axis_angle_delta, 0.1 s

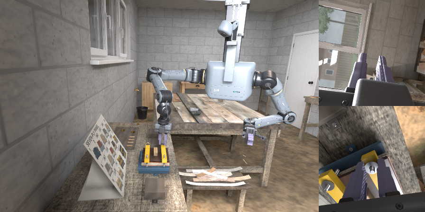R 493 -320 102, 0 0 -100, -16 99 0, 22. L 327 172 139, 100 0 -1, -1 -1 -100, 20. Base. Camera 1501 65 597, -90 -37 -24, -39 92 3

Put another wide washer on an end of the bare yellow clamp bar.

right position: 0.0 0.0 -0.2; gripper: 3.4
base: 0.0 0.0 0.0
